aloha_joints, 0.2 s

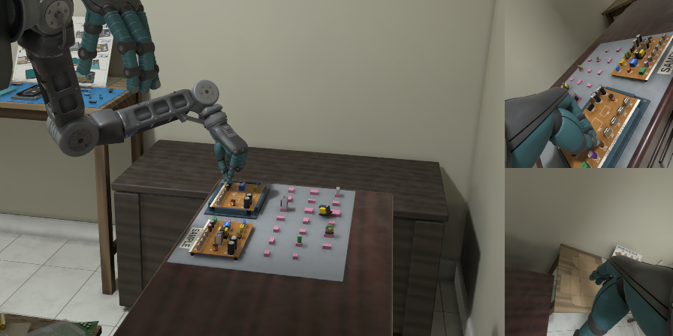R joints 98 24 -70 82 -117 93 -127, 632 -71 506, 0 0 -100, 100 0 0, 96, tips 15 -12 123, 21 106 124, 4 106 125, -13 107 122. L joints -14 14 74 92 52 -87 -66, 188 673 51, 0 -1 -100, -100 -2 0, 0, tips 15 -40 124, 18 -50 125, 7 -45 63, -10 -43 56. Torso joints 443. Base. Camera 1262 -611 682, -58 74 -34, 78 62 2
[-0.241, 0.239, 1.292, 1.611, 0.904, -1.519, -1.160, 0.00, 0.015, -0.040, 0.124, 0.018, -0.050, 0.125, 0.007, -0.045, 0.063, -0.010, -0.043, 0.056, 1.702, 0.413, -1.223, 1.438, -2.051, 1.622, -2.212, 1.00, 0.015, -0.012, 0.123, 0.021, 0.106, 0.124, 0.004, 0.106, 0.125, -0.013, 0.107, 0.122, 0.443, 0.000, 0.000, 0.000]

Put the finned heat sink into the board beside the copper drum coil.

[-0.163, 0.253, 1.240, 1.629, 0.795, -1.468, -0.999, 0.00, 0.016, -0.044, 0.123, 0.018, -0.047, 0.124, 0.007, -0.045, 0.065, -0.010, -0.042, 0.058, 1.702, 0.413, -1.223, 1.437, -2.051, 1.621, -2.212, 1.00, 0.015, -0.012, 0.123, 0.021, 0.106, 0.124, 0.004, 0.106, 0.125, -0.013, 0.107, 0.122, 0.443, 0.000, 0.000, 0.000]
